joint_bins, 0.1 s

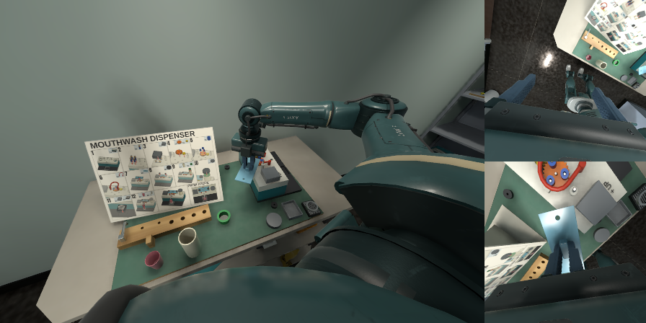R joints 84 64 -90 105 -94 85 -84, 439 -316 209, 0 0 -100, -81 -58 0, 13. L joints -16 146 43 76 142 -110 26, 392 278 620, 0 0 -100, 0 -100 0, 110. Torso joints 485. Base. Head -35 42. Camera 98 -48 620, 61 -43 -67, -57 -82 0

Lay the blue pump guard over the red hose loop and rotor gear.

128 128 129 118 129 129 103 0 128 128 128 128 128 128 128 255 128 128 128 128 128 128
